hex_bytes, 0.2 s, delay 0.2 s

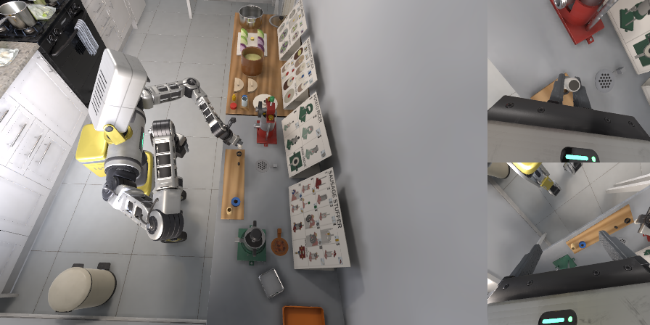R -236 781 428, 0 100 1, 38 -1 93, 110. L 9 1058 713, 51 83 23, 66 -20 -72, 17. Base. Camera 1161, 3 88 48, 100 -3 0

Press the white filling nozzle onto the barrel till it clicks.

80080080080080080000089277984A746844502FED800800800
